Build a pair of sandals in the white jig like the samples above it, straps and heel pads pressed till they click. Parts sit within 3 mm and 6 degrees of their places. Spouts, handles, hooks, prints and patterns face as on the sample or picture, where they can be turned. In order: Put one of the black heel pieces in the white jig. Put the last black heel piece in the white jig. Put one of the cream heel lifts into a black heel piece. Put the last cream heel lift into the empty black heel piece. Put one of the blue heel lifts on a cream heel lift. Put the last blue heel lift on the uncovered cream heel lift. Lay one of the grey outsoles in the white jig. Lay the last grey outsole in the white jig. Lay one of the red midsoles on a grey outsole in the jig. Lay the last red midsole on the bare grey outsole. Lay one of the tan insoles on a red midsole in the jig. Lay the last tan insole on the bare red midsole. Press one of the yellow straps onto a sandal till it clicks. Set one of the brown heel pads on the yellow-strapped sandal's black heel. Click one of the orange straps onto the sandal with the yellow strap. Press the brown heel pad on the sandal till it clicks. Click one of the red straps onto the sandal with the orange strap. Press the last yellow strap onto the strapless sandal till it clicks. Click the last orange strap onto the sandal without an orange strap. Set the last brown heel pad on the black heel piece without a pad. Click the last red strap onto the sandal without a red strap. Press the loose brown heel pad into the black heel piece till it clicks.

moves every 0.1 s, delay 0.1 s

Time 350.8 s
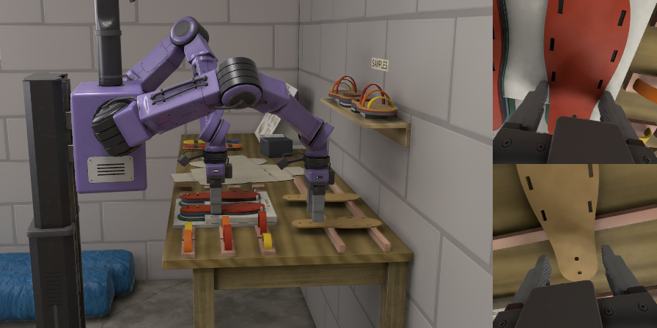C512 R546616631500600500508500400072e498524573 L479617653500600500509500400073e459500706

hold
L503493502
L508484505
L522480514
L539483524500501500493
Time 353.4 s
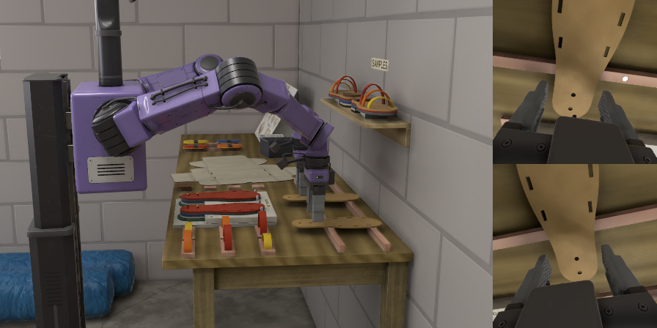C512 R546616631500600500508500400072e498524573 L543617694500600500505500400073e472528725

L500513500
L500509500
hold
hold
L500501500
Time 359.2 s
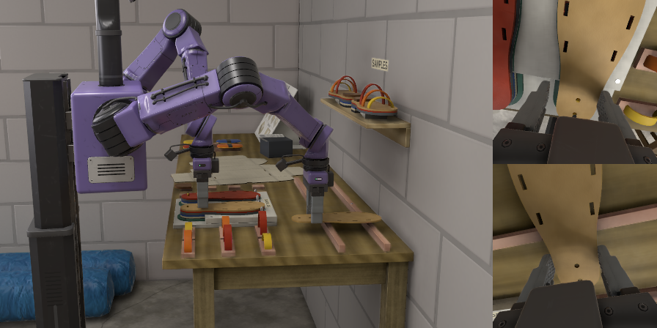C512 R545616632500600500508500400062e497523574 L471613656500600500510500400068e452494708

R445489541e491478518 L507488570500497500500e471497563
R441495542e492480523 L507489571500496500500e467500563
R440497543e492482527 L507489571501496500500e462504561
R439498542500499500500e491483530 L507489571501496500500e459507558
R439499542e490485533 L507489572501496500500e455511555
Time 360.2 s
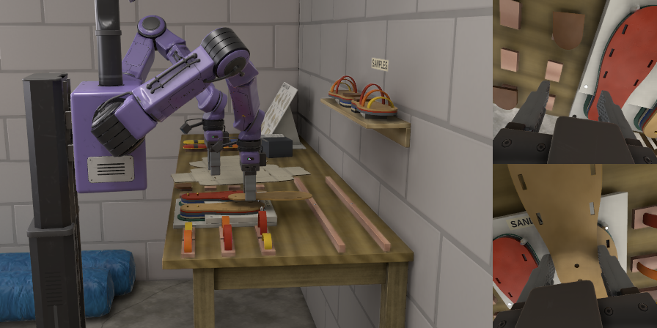C512 R500611663501600500509500400062e489508594 L475603709501600499518499402068e422499752

R453500532 L505492555501497501500e466528530
R459500529 L505492549501498500500e466558544
R460500529 L506492549501498500500e466593554
R458500531500499500500 L507492553501497500500e469612549
R456501532 L506495555e473606534
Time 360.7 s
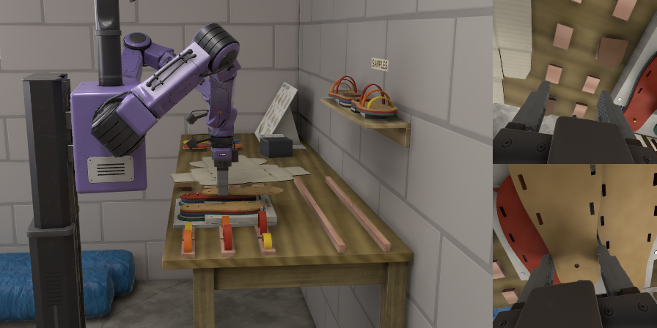C512 R482611675500600500509500400062e483506607 L477600730500600499521499402068e407515767

R461504528 L505499550e481584518
R469506521 L503503539e489557507
R481505512 L502503524502499500500
L501502513
hold
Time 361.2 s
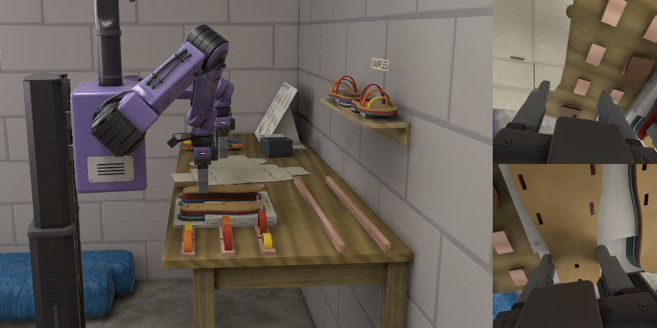C512 R467612685501600499510499400062e477507618 L478599748500600499523499403068e399547776

hold
hold
hold
R500503500
R500505500
R500508500
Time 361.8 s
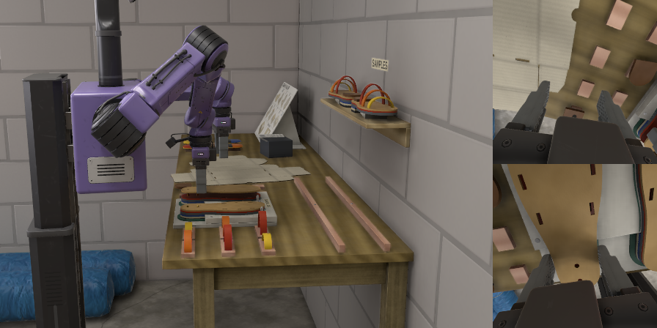C512 R467613686500600500510500400062e477507619 L478599749500600500524500403068e399549776

R499508500e506507502
R500508500e509509500
R500507499e510510499
R501505500
hold
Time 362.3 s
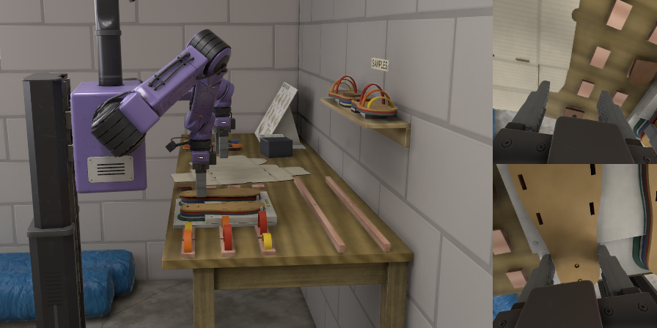C512 R467616686500600500510500400062e479510620 L478599749500600500524500403068e399548776

R500501500
hold
hold
R500500499500500500510
R500500499500500500506
hold
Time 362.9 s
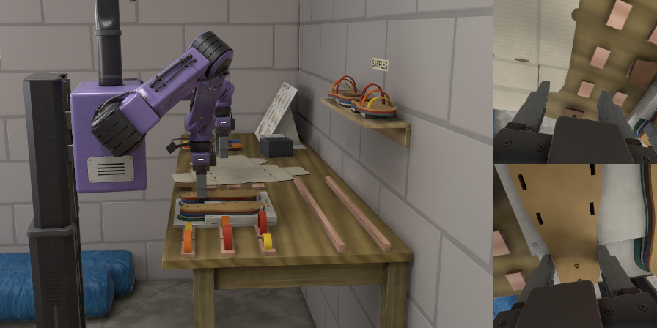C512 R467616686500600500510500400067e480511620 L478599749500600500524500403068e399548776

R500500500
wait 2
R502489498
R506480493500499500500
R521476480500490500500
R535480465500479500500e523497453
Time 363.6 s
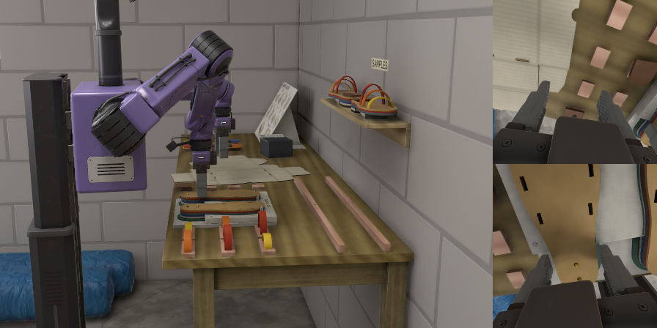C512 R467614685500600500510500400068e480510618 L478599749500600500524500403068e399548776

R548488453500470500500e532506441
R554494447500465501500e533513435
R556498445499463500500e529517433
R556500444499463500500e524520433 L500500500
R555501444499462500500e518523434
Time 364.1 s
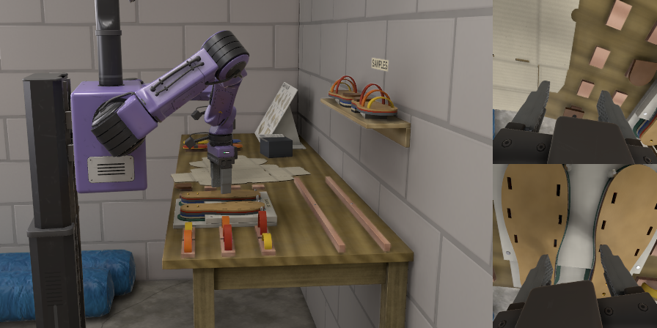C512 R484609670500600501544501410068e490511597 L479599749500600500524500403068e399548776

R556500444499462500500e513524435
R556500444499462500500e508525438
R557500444499463499500e503525440
R556501444499463499500e500527445
R557501444500463499500
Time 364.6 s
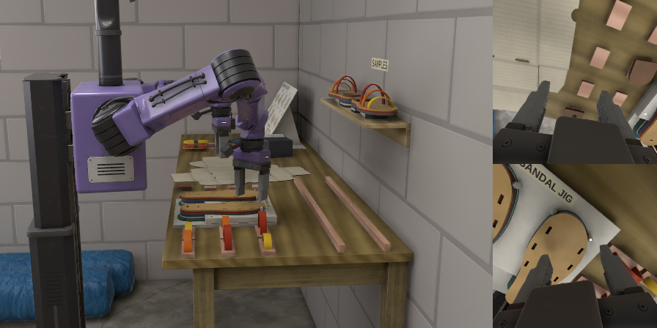C512 R506608649500600500582501443068e496520572 L479599749500600500524500403068e399548776

R557500444500462500500
R557500443499462500500
R556500444499462500500e493524467
R554502446499464499500e494524473
R544508455500471499500
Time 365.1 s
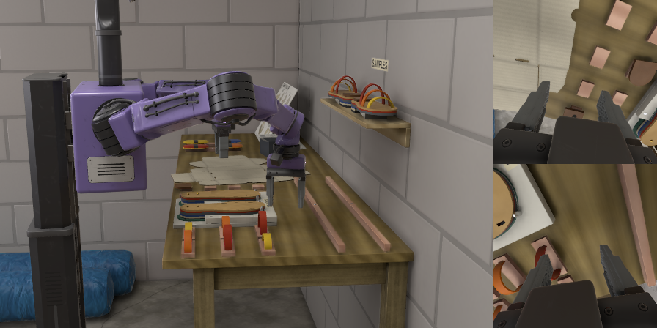C512 R529608628500600501600500490068e495530555 L479599749500600500524500403068e399548776

R533513467500480499500
R519512481
R510508491
hold
hold
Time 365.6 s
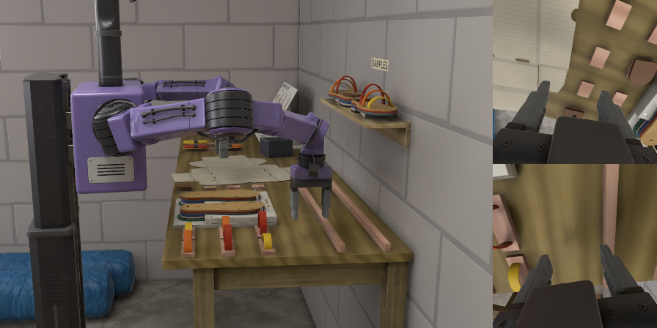C512 R542612616500600501598500518068e494536549 L479599749500600500524500403068e399548776

hold
hold
B496500498
B484500490
B467501481
B455501473
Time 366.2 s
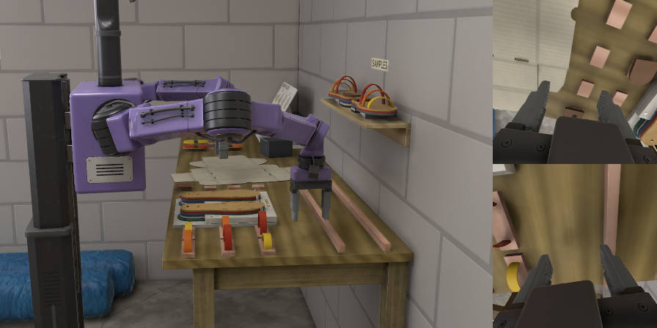C512 R540613614500600500599500517068e491537548 L478600748500600500523500403068e398548775

R494496497 B451501472
L498498499 B456501475
B469501481
R504502502 B486500492
hold
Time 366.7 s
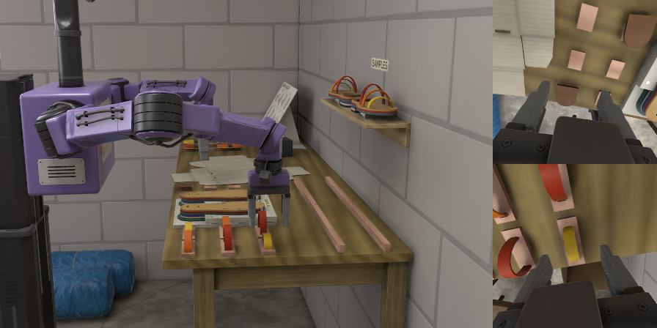C512 R513611597501600501600499508068e460536536 L464599737501600500514500401068e389548771

L503502501
hold
hold
hold
hold
